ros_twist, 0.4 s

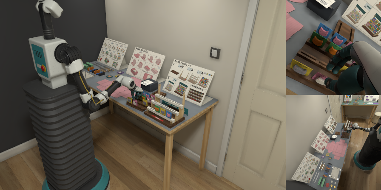R 477 -267 891, 5 14 -99, 100 0 5, 14, tips 15 32 124, 24 61 125, 7 61 125, -10 40 66, -21 39 60. Base. Camera -744 -1406 1798, 67 58 -47, 66 -76 0

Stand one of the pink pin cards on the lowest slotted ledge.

twist: {linear: {x: 0.002, y: 0.005, z: -0.050}, angular: {x: 0.00, y: 0.00, z: 0.00}}
gripper: {position: 0.004}
thumb: {thumb_x: 0.000, thumb_y: 0.013, thumb_z: 0.000}
index: {index_x: 0.000, index_y: -0.010, index_z: 0.000}
middle: {middle_x: 0.000, middle_y: -0.015, middle_z: 0.000}
ring: {ring_x: 0.000, ring_y: 0.000, ring_z: 0.000}
little: {little_x: 0.000, little_y: 0.000, little_z: 0.000}
cmd_vel: {linear: {x: 0.000, y: 0.000}, angular: {z: 0.000}}
